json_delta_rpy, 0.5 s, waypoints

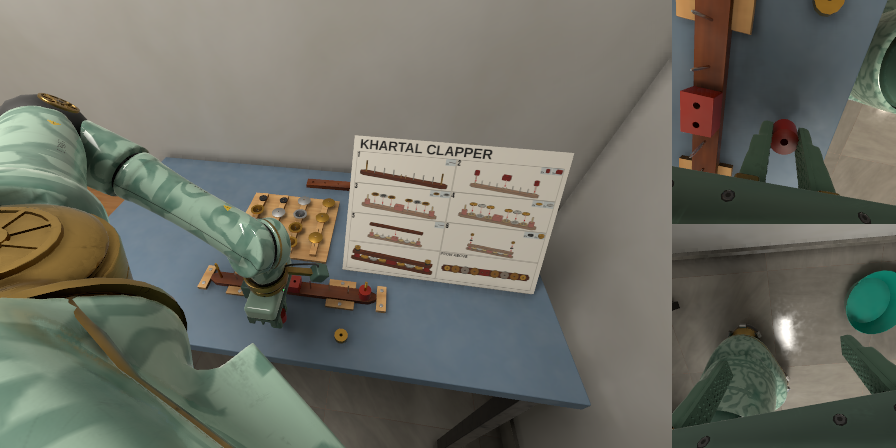R 47 -493 764, -1 0 -100, -72 -69 1, 110. L 245 327 864, 2 1 -100, -82 -57 -2, 23. Base. Head 43 46. Camera 116 55 1401, 51 48 -72, 68 -73 0

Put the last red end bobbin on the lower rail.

{"right": {"position": {"x": -0.2, "y": 0.0, "z": 0.0}}, "left": {"position": {"x": -8.2, "y": 60.2, "z": 49.1}, "rotation": {"roll": 0.1, "pitch": 0.1, "yaw": -0.1}, "grip": 0.00}, "head": {"pan": -0.1, "tilt": 0.0}}
